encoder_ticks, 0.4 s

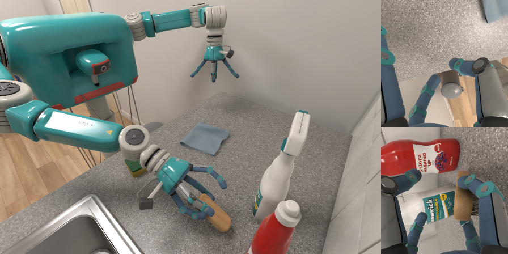R joints 78 20 -84 45 21 -27 -55, 767 -83 87, 89 19 -41, -44 63 -64, 66, tips 0 -47 123, 32 0 126, 0 33 126, -46 0 123. L joints 77 72 -65 101 -85 90 -15, 479 329 171, 7 -1 -100, 49 -87 4, 22, tips 0 17 123, 92 0 112, 0 -18 123, -93 0 111. Torso joints 506. Camera 882 -263 454, -54 59 -60, 74 67 -2
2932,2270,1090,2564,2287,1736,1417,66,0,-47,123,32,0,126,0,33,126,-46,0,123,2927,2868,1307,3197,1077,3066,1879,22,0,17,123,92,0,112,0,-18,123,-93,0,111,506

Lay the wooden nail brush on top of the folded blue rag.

2934,2282,1091,2586,2288,1726,1417,52,0,-47,123,27,0,125,0,29,125,-46,0,123,2927,2868,1307,3198,1077,3067,1880,22,0,17,123,96,0,108,0,-17,123,-96,0,108,506
